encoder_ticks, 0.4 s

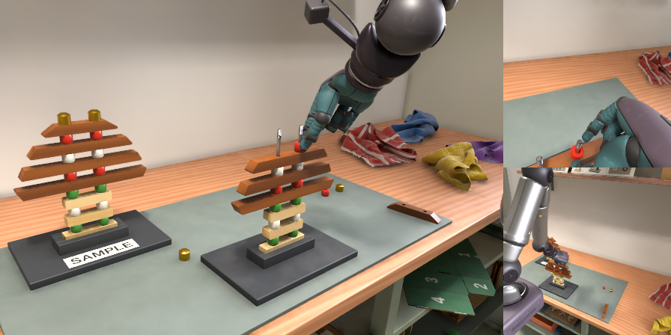R joints 14 29 30 137 51 -39 5, 462 52 217, 30 30 -91, 71 -71 0, 15, tips 16 26 124, 15 68 125, 7 44 64, -10 41 58, -22 40 53. Torso joints 852. Base. Camera 29 537 394, 71 -62 -33, -64 -77 4
2210,2381,2389,3606,2628,1601,2106,15,16,26,124,15,68,125,7,44,64,-10,41,58,-22,40,53,852,0,0,2048

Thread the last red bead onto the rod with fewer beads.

2311,2343,2353,3643,2550,1638,2150,16,16,24,124,15,69,125,6,44,73,-10,41,65,-21,39,58,852,0,0,2048
